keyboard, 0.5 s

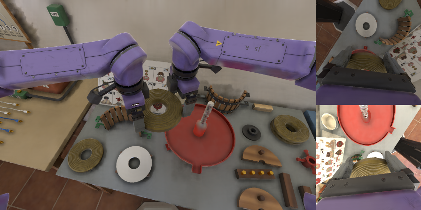R 74 395 325, 1 100 1, 35 0 -94, 94. L -71 395 270, -1 100 -1, -34 0 94, 94. Base. Head 0 52. Camera 756, 0 79 62, 100 0 0

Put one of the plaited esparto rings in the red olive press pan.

B 0 0 -3.3
